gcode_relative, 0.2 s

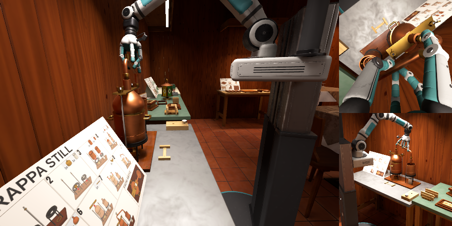R 646 145 452, -8 26 -96, 93 36 2, 14, tips 0 -17 147, 89 -29 145, 9 11 146, -8 11 146, -89 -29 145. Base. Camera 189 844 425, 33 -91 -26, -94 -34 -2

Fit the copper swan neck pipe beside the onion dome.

G91 G1 X-0.2 Y0.1 Z-0.3 A0.0 B0.0 C0.0 S0.4
